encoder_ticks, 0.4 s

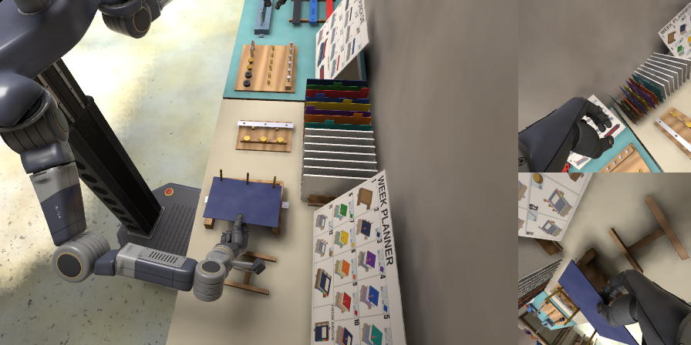R joints 54 48 -68 63 95 -89 72, 490 -165 120, -19 98 -4, 19 0 -98, 0, tips 18 42 123, 23 57 124, 8 53 125, -10 43 56, -22 42 51. L joints 77 87 -48 95 81 -96 14, 453 407 414, 0 -1 -100, -100 0 0, 12, tips 15 -33 124, 23 -61 126, 7 -60 125, -10 -40 66, -21 -39 60. Torso joints 628. Base. Camera 678 -523 956, -18 52 -84, 97 25 -5
2663,2589,1278,2760,3126,1037,2871,0,18,42,123,23,57,124,8,53,125,-10,43,56,-22,42,51,2923,3043,1504,3133,2966,950,2202,12,15,-33,124,23,-61,126,7,-60,125,-10,-40,66,-21,-39,60,628,0,0,2048

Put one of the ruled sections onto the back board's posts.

2663,2590,1280,2754,3129,1034,2865,0,14,63,113,22,51,121,5,39,117,-10,43,56,-21,41,51,2920,3046,1504,3137,2966,949,2208,12,15,-33,124,24,-61,125,7,-60,125,-10,-41,66,-21,-39,59,628,-3,23,2032
